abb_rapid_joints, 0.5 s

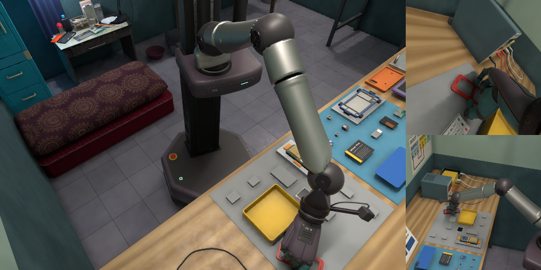R joints -5 61 -3 62 138 -38 -101, 753 -34 804, 1 0 -100, 71 -71 1, 26, tips 18 19 107, 17 75 108, 6 45 63, -10 43 56, -22 41 51. Torso joints 618. Base. Camera 886 -327 1550, -62 21 -76, 34 94 -2
MoveAbsJ [-5.0,61.0,-3.2,62.2,138.0,-38.0,-101.4], vmax, fine, tool0;
g_MoveTo 25.6;
Set_thumb [17.5,19.4,107.4];
Set_index [16.6,75.3,108.3];
Set_middle [6.4,44.7,63.3];
Set_ring [-10.4,43.5,56.0];
Set_little [-22.2,41.4,50.9];
Set_torso [617.9];
Set_base [0.0,0.0,0.0];

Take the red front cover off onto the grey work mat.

MoveAbsJ [-5.0,61.1,-3.2,62.1,138.0,-38.1,-101.4], vmax, fine, tool0;
g_MoveTo 33.6;
Set_thumb [16.4,13.5,108.2];
Set_index [16.1,79.6,109.3];
Set_middle [6.4,44.1,65.6];
Set_ring [-10.7,42.9,56.6];
Set_little [-21.5,40.9,52.4];
Set_base [-0.1,0.1,0.0];
